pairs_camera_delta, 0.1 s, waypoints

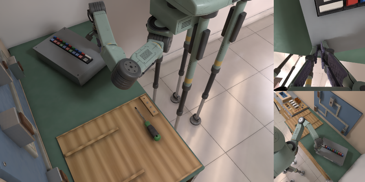R -175 -219 1201, 1 60 80, -64 -61 46, 7. Base. Camera 923, -1 -60 -80

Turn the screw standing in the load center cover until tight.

position x=-2 y=-2 z=+1 rotation rx=+0.3 ry=+17.7 rz=+23.6 grip=-7 | base forward=+0 left=+0 turn_left=+0.0
